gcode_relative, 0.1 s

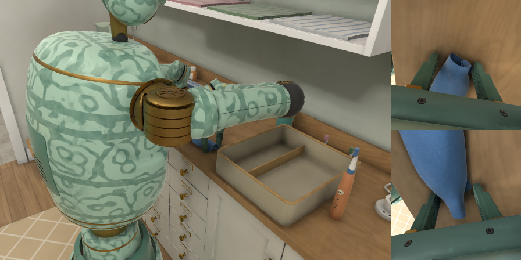R 400 -3 12, 0 0 -100, 100 -2 0, 53. L 409 223 13, 0 -1 -100, 100 -2 0, 53. Base. Camera -200 -707 600, 52 70 -49, 81 -58 3

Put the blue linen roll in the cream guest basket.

T1 G91 G1 X0.3 Y0.1 Z0.0 A-0.2 B-0.3 C0.1 S50.0
T2 G91 G1 X-0.4 Y0.0 Z0.0 A0.1 B0.3 C0.1 S50.3
